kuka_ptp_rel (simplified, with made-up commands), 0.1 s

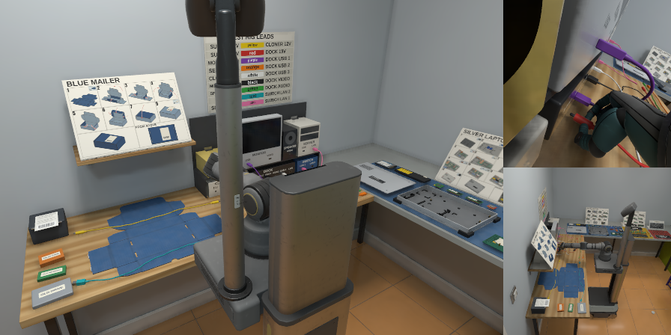R joints -11 85 -57 60 30 32 86, 623 -259 14, 34 -4 -94, -8 -100 2, 1, tips 16 29 90, 16 47 91, 5 38 52. Torso joints 580. Base. Camera -640 434 753, 80 -45 -40, -49 -87 -1

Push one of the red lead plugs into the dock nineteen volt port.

PTP_REL {A1 -0.33, A2 -0.79, A3 0.84, A4 1.66, A5 0.35, A6 -2.13, A7 -0.97}
GRIP(0.0)
SET_thumb({thumb_x -0.7, thumb_y -1.7, thumb_z 1.1})
SET_index({index_x 0.0, index_y 1.1, index_z 1.9})
